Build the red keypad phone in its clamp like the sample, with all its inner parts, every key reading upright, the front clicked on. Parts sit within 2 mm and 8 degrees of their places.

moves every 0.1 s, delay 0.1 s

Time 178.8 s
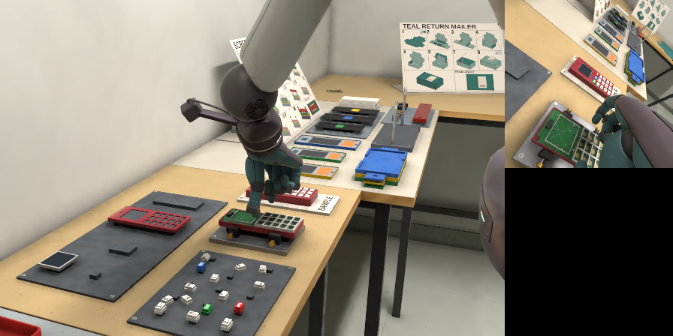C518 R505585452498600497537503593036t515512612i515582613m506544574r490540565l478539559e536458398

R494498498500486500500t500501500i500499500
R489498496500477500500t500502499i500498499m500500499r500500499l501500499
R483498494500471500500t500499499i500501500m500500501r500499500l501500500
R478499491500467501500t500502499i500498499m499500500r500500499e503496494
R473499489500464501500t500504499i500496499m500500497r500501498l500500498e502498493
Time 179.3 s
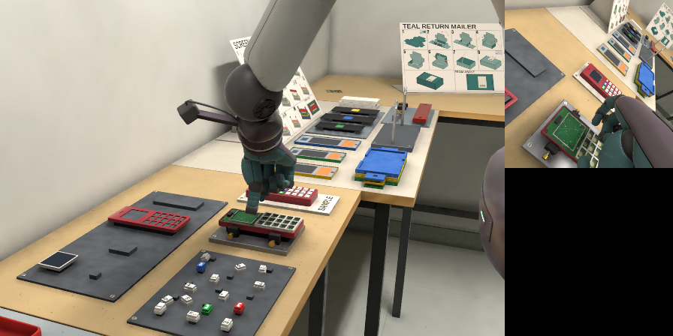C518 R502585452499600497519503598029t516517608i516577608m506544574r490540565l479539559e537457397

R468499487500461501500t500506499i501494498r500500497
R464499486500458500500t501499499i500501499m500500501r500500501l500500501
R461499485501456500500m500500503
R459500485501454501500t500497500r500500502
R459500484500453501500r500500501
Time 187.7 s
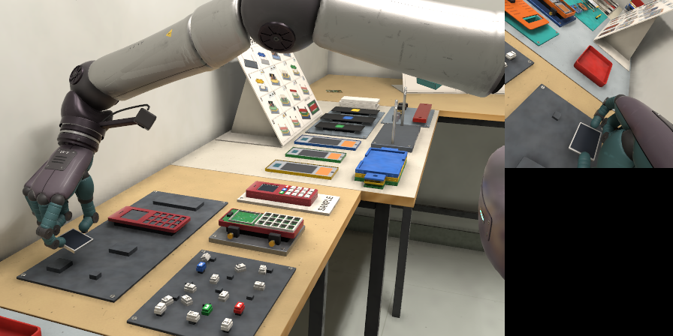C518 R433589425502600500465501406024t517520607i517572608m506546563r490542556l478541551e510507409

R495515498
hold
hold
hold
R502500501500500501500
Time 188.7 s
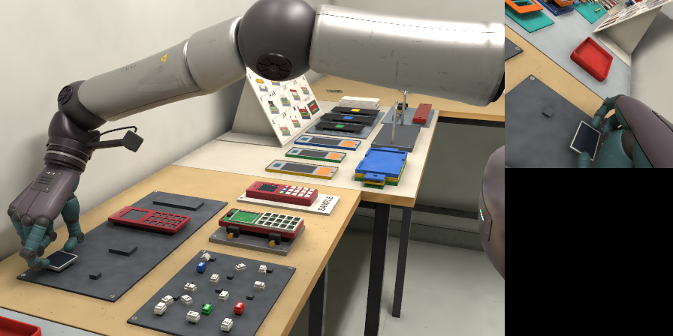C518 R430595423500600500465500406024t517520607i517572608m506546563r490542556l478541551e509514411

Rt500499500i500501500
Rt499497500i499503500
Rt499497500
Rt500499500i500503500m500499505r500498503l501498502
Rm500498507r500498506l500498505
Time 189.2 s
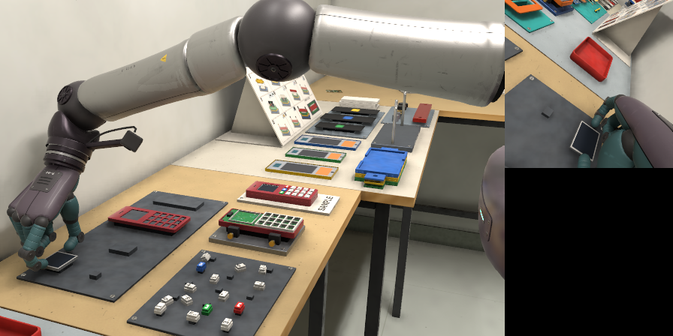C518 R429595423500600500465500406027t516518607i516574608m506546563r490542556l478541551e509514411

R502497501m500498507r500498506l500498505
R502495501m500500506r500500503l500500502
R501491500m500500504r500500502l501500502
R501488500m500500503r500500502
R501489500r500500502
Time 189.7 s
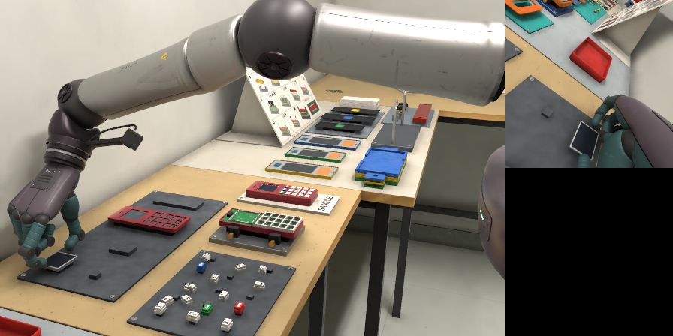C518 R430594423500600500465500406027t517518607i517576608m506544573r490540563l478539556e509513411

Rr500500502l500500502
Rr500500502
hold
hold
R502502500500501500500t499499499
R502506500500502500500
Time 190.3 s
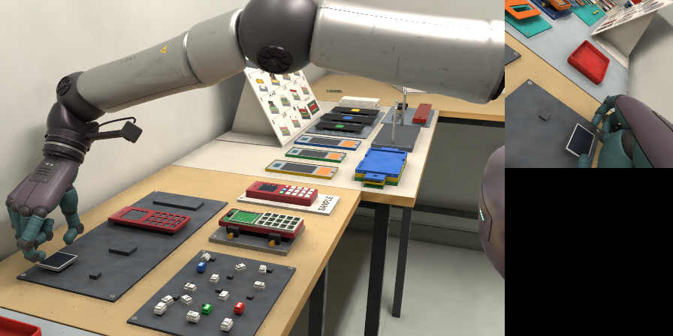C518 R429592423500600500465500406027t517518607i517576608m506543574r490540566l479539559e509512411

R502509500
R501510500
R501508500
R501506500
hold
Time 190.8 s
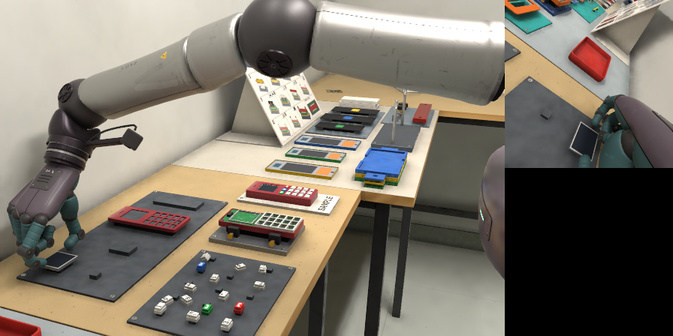C518 R429595423500600500463500407027t516517606i517576608m506543574r490540566l479539559e509513411

hold
hold
hold
Rt501505500i500495500
hold
Ri500495500
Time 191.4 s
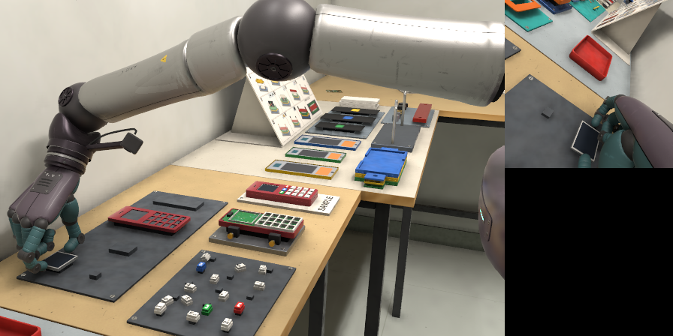C518 R429596423500600500463500407024t516520606i517573608m506543574r490540566l479539559e509514411

Rt500499500i500499499
Rt500501499i501496498m500500499r500500499l500500499
Rt500504499i501495498m500500497r500500497l501500497
R502494501
R503485501m500500497r500500497l501501497
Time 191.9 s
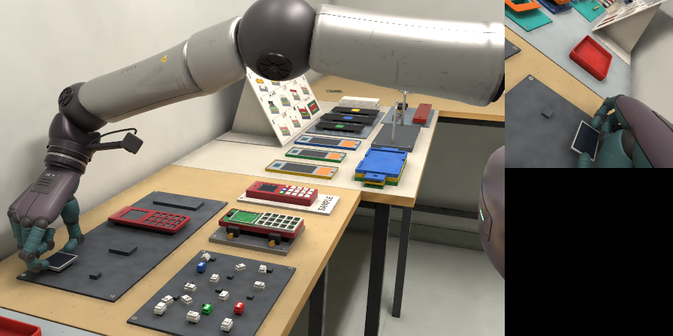C518 R429596423500600500463500407023t516520607i517572607m506543572r490540564l479539557e509514411

R512476505m500500497r500500497
R527470512500500499500m500500497r500500497l500500498
R545473521m500500497r500500497l500500498
R562481529501499498500
R574489534m500500497r500501497l500501498
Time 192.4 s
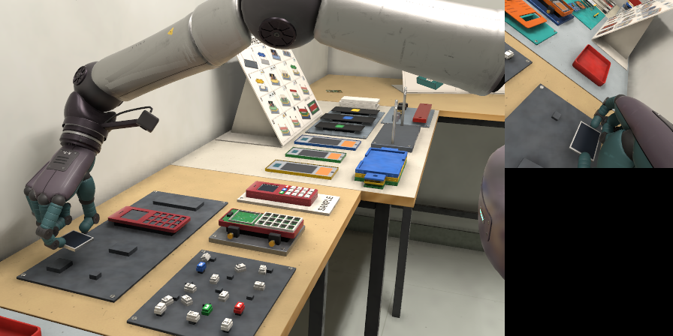C518 R437587427501600500463500407023t516520607i517572608m506543567r490540559l479540554e510504408

R580495536501499497500
R582498537501499497500m500500497l500501498
R583499537501499497500m500501498r500501499l500501499
R583499538501499497500
R583499537501500497500
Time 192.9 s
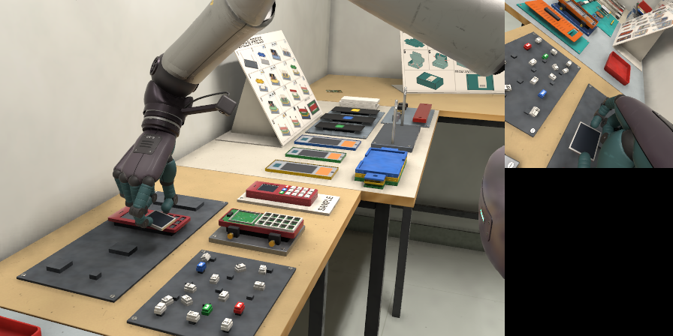C518 R467586441503600502464503407023t516520607i517572608m506544563r490541557l478541551e515489406

R578499536501500497500t500504498m500501499r499501499
R570500532501500497500
R555502525
R538504517501499498500
R523505510
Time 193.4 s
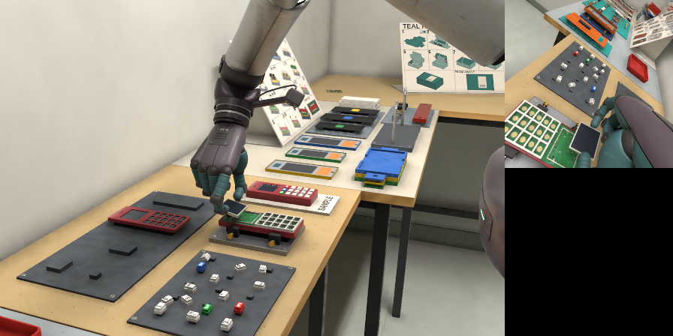C518 R493586453506600503464505407023t517520607i517572608m506545562r490542556l478541551e519482411

R512504505
hold
hold
hold
hold
R500504501498500495500
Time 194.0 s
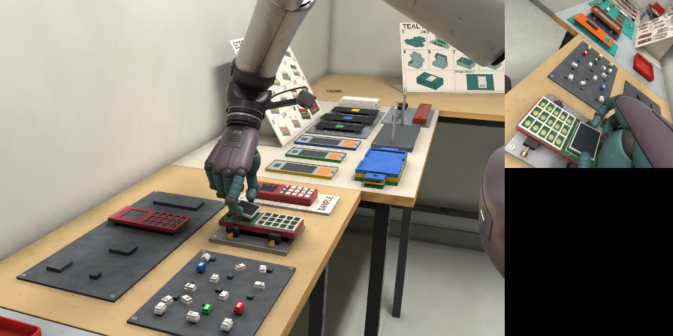C518 R497587455507600504465506407023t517520607i517572608m506545562r490542556l478541551e519482413

R499508501496499491500
R499511501
R500510501
R501507500
R501504500
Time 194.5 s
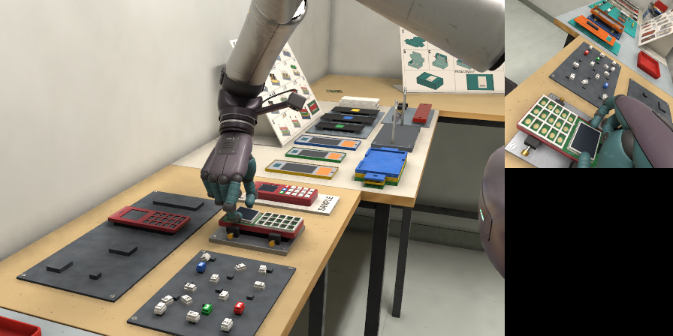C518 R497590455515599501466506406023t517520607i517572608m506545562r490542556l478541551e517487415

R500502500
R498501500
hold
R498501499
R499501499498500501500
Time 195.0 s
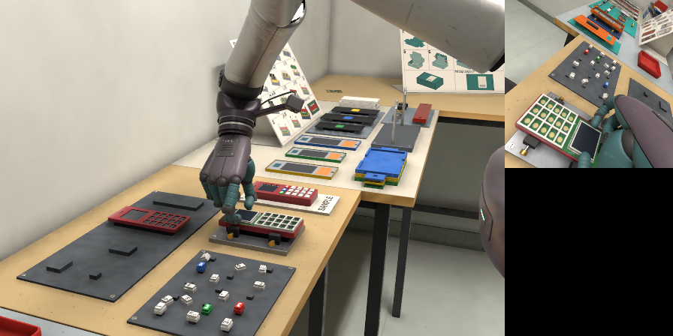C518 R496591455515599500466505406023t517520607i517572607m506545562r490542556l478541551e516488415

R500501499496500502500
R501501500495500502500
hold
R501501500497499501500
hold
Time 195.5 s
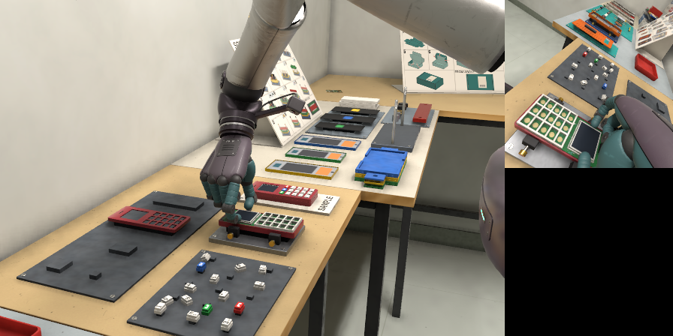C518 R496591455513599496466501406023t517520606i517572608m506545562r490542556l478541551e517489417

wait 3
Rt499502500i500497500
Rt500500501i500499500
Rt499498500i500502500
Rt499497500i500503500
hold
Rt500498500
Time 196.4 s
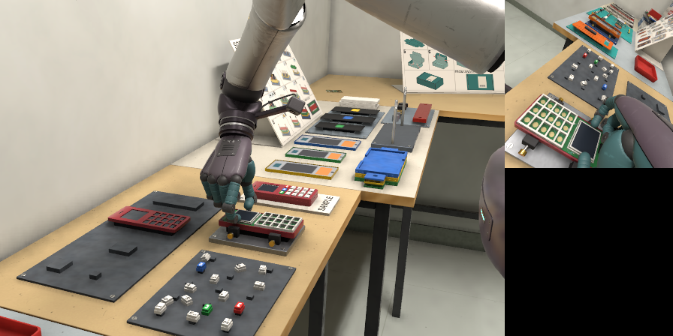C518 R496591455513599495467500406025t517519606i517574608m506545562r490542556l478541551e517489418

R501500500
R501499500
R501496500
R501493500t500498501
R501488500t500499500m500500501r500500501l500500501
R501484500t499500500m500499505r500500503
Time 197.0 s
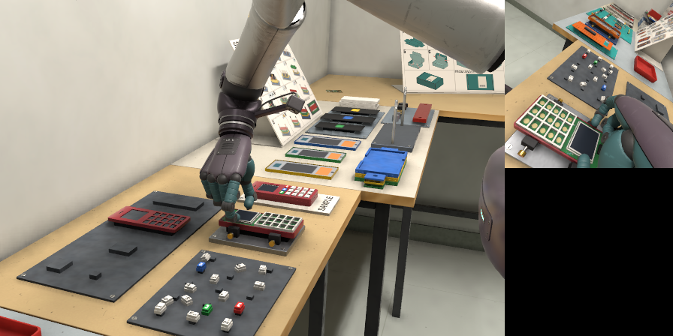C518 R496590455513599495467500406028t517517607i517575608m506545562r490542556l478541551e517489418

R501485500t499501500m500498507r500499503l501498505
R501489500m500498508r500498507l500499503
Ri499500500m500500506r500499505l501498504
Rm500500504l501498503
Rr500500502l501499503
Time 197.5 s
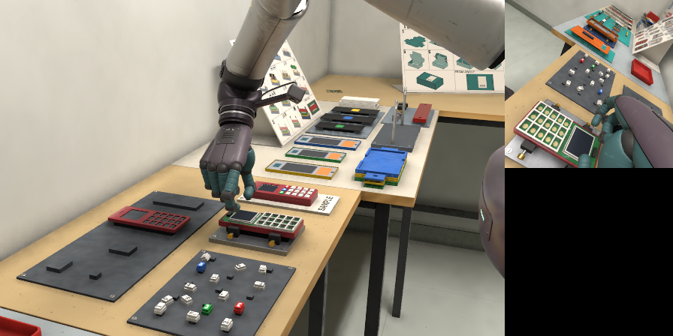C518 R496586455513599495467499406026t516518607i516575608m506543572r490540563l478539556e518486417

Rm500500501r500500502
Rr500500502
R500499496500501501500t501511500i501490500m500500501l500500501
R497498489501501502500t500503499i500497499m500501500
R491498476501502503500t501502500i501496500m500500501
R484498461502502505500t501500500i500499500
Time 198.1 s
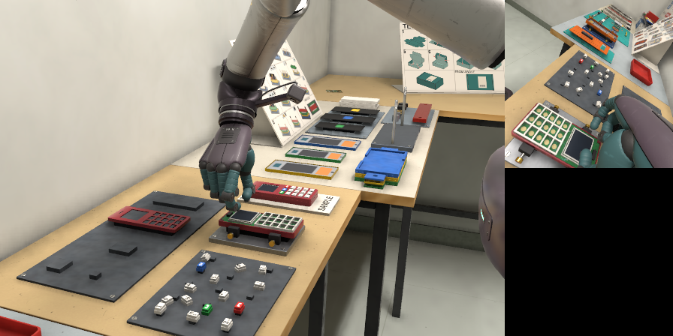C518 R495586454512599495466500406018t516523606i517570607m506544574r490540566l479539559e518485416

R478498445502503506500t500499500i501496499m500500499r500500499l500501499
R474498433503503506500t500504500i500496500m500500499r501500500l500501500
R473501429503503506500t500505500r500500501
R474505433503503506500m500500501r500500501
R480511447502503506500i500499500
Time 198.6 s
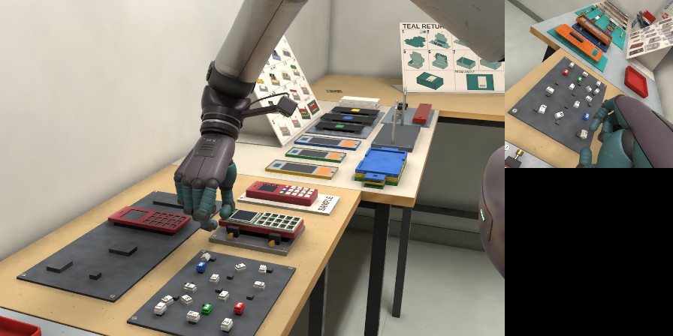C518 R486586432505600498463500407013t517527607i517566608m506543574r490540566l478539559e520478402

R487516466t500499499i500498499m500501500r500500499
R494516482t500501500i500499500m500501500
R498511493500501502500t500501499i500498499m500500499
Rt501501500i500500501m500500501
hold
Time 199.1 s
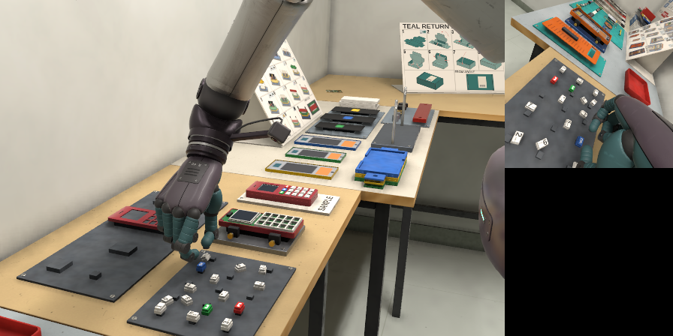C518 R482591421500600500461500408010t517529606i518564607m506544574r490540566l478540559e520478394

Ri500501500m500500501r500500501
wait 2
R502503501
R502507501
R502510500
R501510500
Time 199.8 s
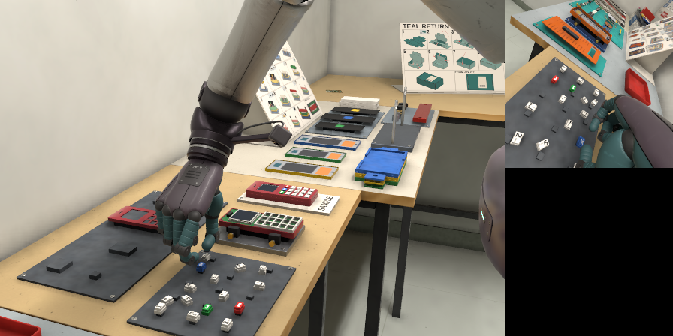C518 R482592421500600499461499408010t518529606i518565608m506544575r490540566l478540559e520478394

R501508500
R501506501
hold
hold
hold
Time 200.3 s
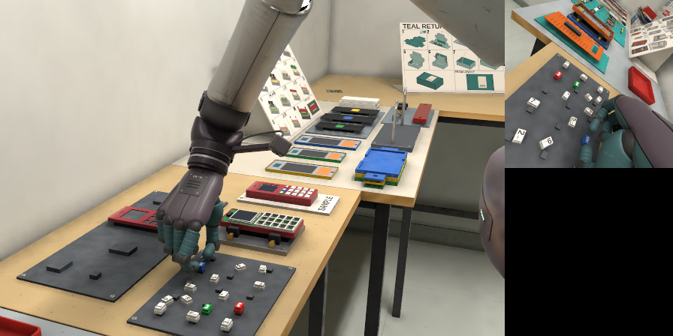C518 R482595421500600500461500408010t518529606i518565608m506544575r490540566l478540559e519480395

hold
Rt499505500i500495500
hold
Rt500504500i501495500
Ri500495500
Rt500501500i500495500
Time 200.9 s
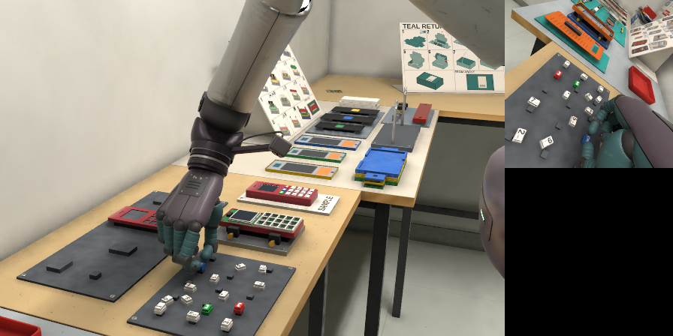C518 R482595421500600499461499408003t517534606i518560608m506544574r490540566l478540559e519480395

Rt500502500i501495500
Rt500503500i501495500
Rt500501499i500498499m500500499r500500499
Rt501503497i501496497m500500497r500500497l501500498
Rt501504497
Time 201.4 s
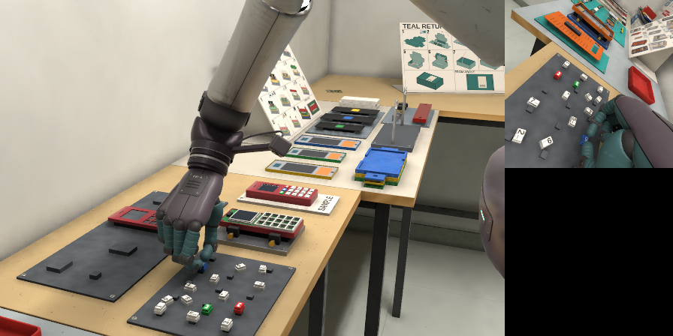C518 R482595421500600500461499408001t517534607i519556609m506544574r490540566l478540559e519480395

R502495500t501506497i501495497m500500497r500500497l501500497
R502488500m500500497r500500497
R505479506501501499500m500500497r500500497l500500498
R512473516501500498500i501494497m500500497r500500497l500500498
R522473530502500496500
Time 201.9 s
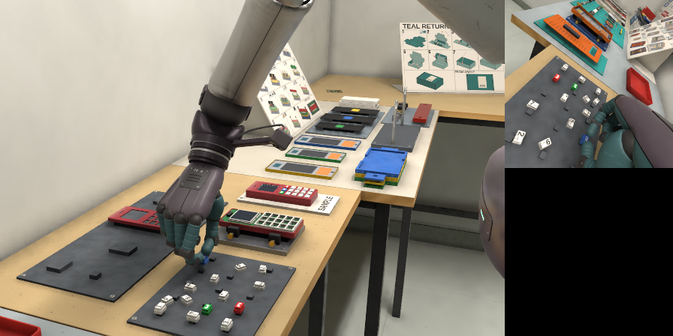C518 R482592421500600500460500408001t518534606i519556608m506544569r490540561l479540555e520478395

R532479544502500495500m500500497r500501497l500501498
R540487554502500495500
R544494560502500494500m500500497r500501498l500501498
R543498558502500494500
R539499552502500494500m500501498r499501498l500501498e496511527
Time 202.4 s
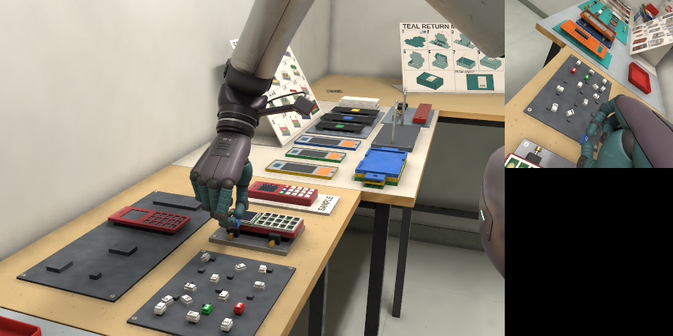C518 R495585439506600503460505408001t518534606i519556608m506544565r490541558l478541552e522475401

R531501541
R522504528502500497500
R513505517501500498500
hold
hold
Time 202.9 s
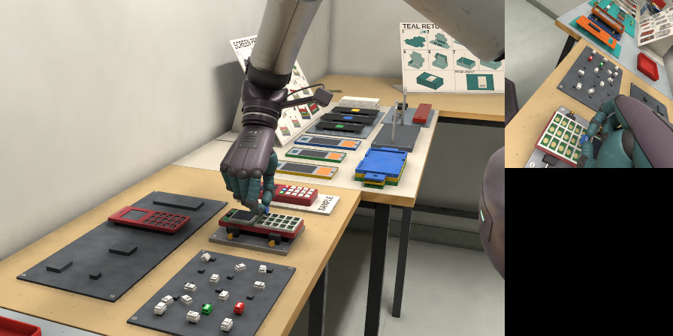C518 R504586452511599505461509408002t518534606i519556608m506545563r490542556l478542551e520479409

hold
hold
R500503500500502500500
R499505500501504500500
R499507499
R500506499
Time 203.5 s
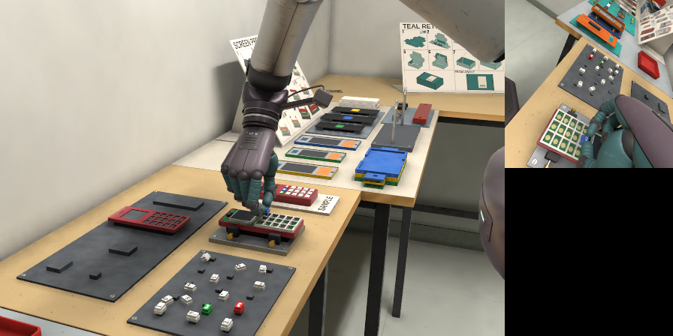C518 R504587453512599505459509409002t518534606i519556608m506545563r490542556l478542551e520479410

R499504499
R499503499499500501500
R500502500496500505500
R502502501494500509500
R503501502494500509500
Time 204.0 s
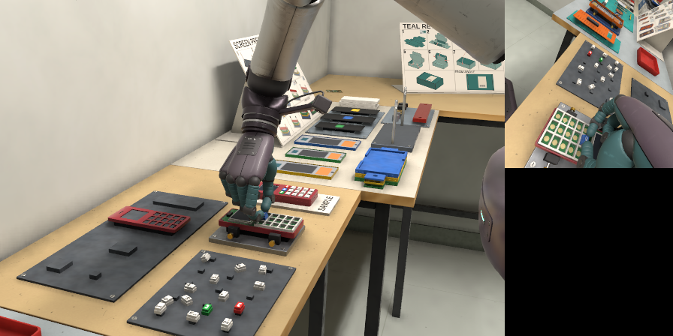C518 R504589452511599504458508410002t518534606i519556608m506545563r490542556l478542551e520480411

hold
hold
hold
hold
hold
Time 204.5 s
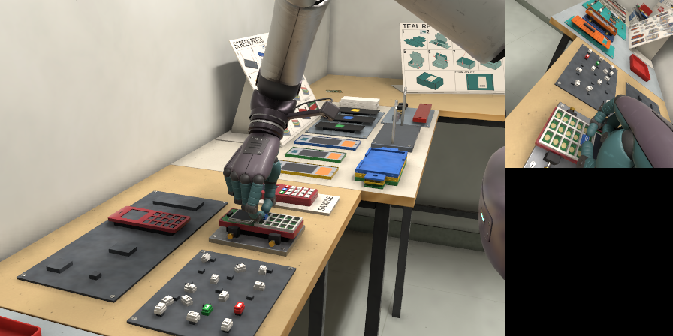C518 R504590452503600499457500410002t518534606i519556608m506545563r490542556l478542551e521480415

hold
hold
R501500499
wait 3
Rt500504499i500496498r500501500
Rt500501500i500499500
Rt500499500i500501500r500499500
Rt500496501i500504500r500499500
Rt500495501i500505500
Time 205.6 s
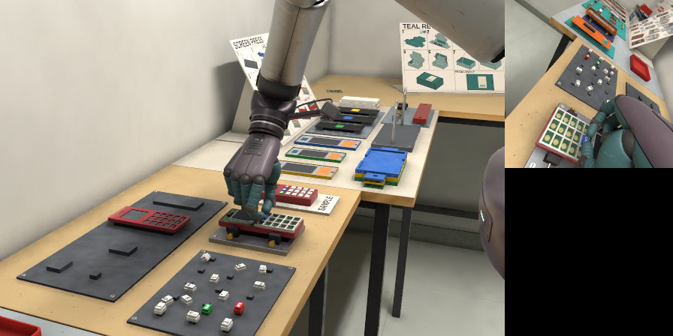C518 R504590452503600499457500410002t518534607i519556609m506545563r490542556l478542551e520480415

Rt500498500i499506500m500499505r500500503l500499504
Rt500500499m500498507r500499504l500499503
Rt500501499m500499507r500499507l501498505
R501499500i500500499m500500506l500500503
R501497500r500499503l500500503
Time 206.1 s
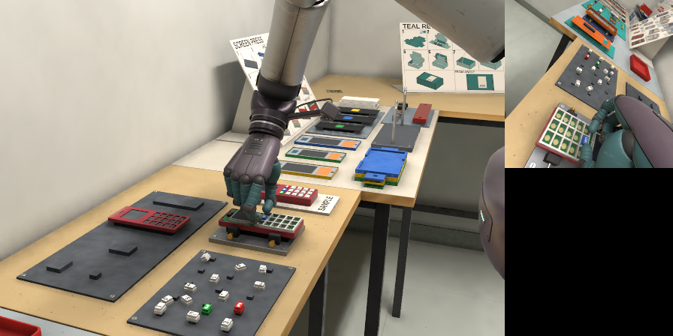C518 R504590452503600499457500410008t518530607i518564608m506543570r490540561l478540554e520480415

R501494499500501500500r500500502l500500502
R501490496500504500500m500500501r500500502
R500487491500509500500l501500501
R499489481500517500500r500500501l501500501
R497492470500525501500
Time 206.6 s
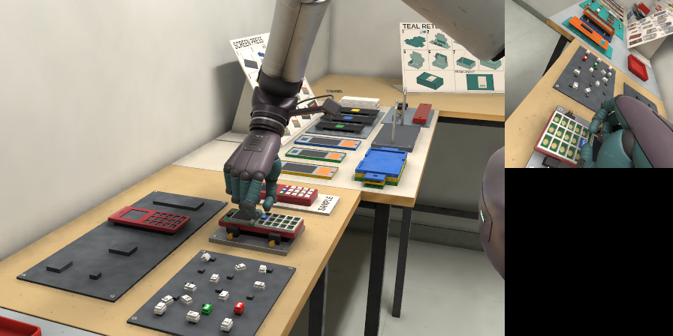C518 R504588451503600499454500411007t518531607i518563607m507543574r490540565l478540558e521478414

R495496458500532501500l500499501
R494498450500537501500
R494499444500540501500e520470451
R494499441501542500500e525470446
R494499440501544500500e530471442
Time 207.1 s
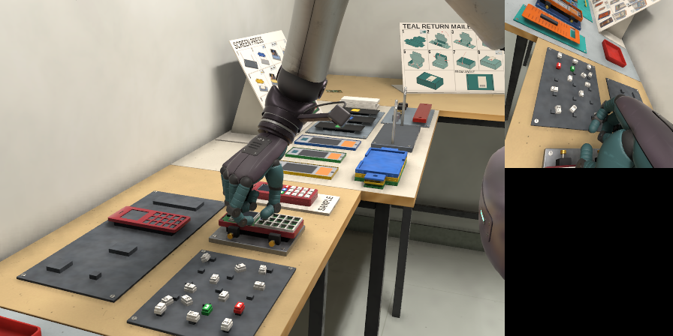C518 R501586436501600498423500436007t518531607i518563607m507543574r490540566l478539559e527468401

R495499440501545500500e535473440
R495499440501545500500e538477438
R496499441501544500500e541483435
R496499443501542500500e542489432
R497501447501540500500
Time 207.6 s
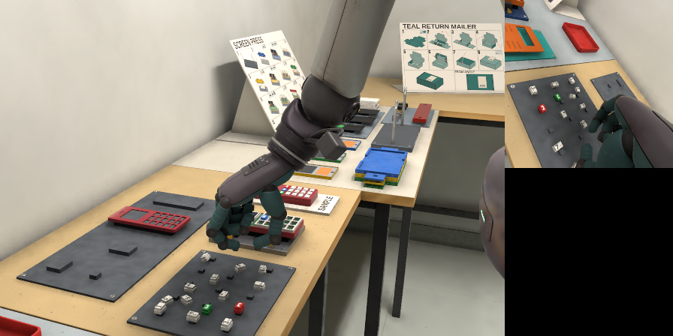C518 R498586413500600499401500488007t518531607i518563607m507543574r490540566l478539559e539459379

R498505455501537500500
R499510464501532500500
R500514477500523500500
R500515487500514501500
hold
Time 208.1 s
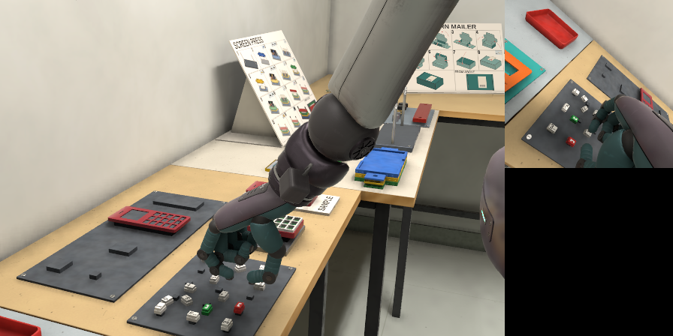C518 R497588397500600500406500534007t518531607i518563607m507543574r490540566l478539559e552461355

R500506499
R500502500
R501501501500500500500
R501500501
hold
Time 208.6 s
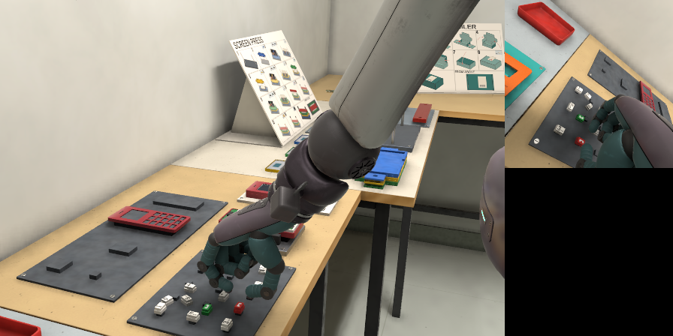C518 R497591396500600500408500540007t518531607i518563607m507543574r490540566l478539559e551465351

R501500500
R500503500
R500507500500501500500
R500510500
R501510500
R501508500
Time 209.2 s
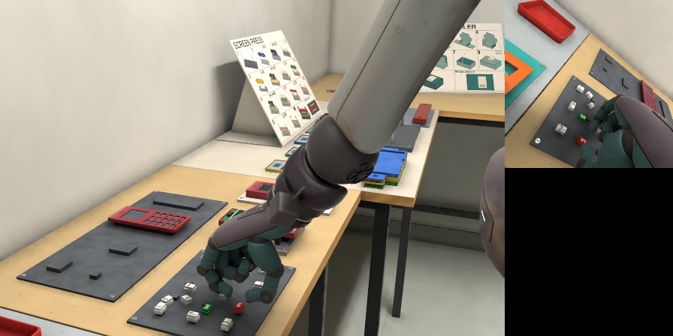C518 R497593395500600500408500540007t518531607i518563607m507543574r490540566l478539559e550466350

hold
hold
R501501501
hold
hold
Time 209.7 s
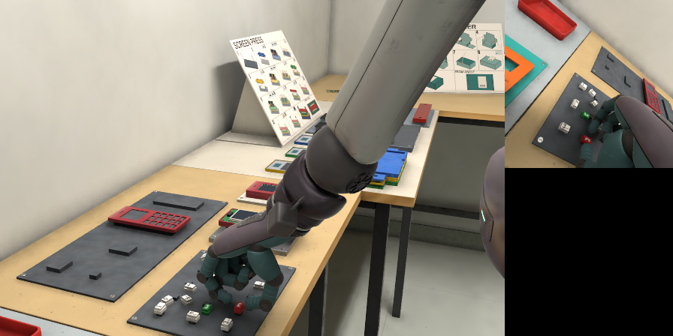C518 R497595395500600500409500540007t518531607i518563607m507543574r490540566l478539559e549469349

hold
Rt500505500i501495500
hold
Ri500495500
Ri500495500
Ri500495500
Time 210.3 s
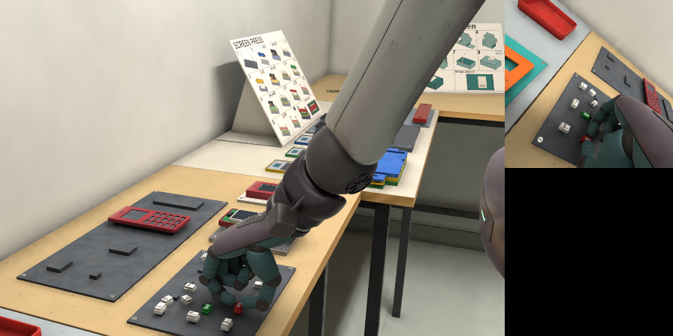C518 R497595395500600500409500540000t518535607i518558608m507543574r490540566l478539559e548469349

Rt500502500i501495500
Rt500503500i501496500
Rt500500499i500499499
Rt500503497i500497497m500500498r500501498l501500498
Ri501496497m500500497r500500497
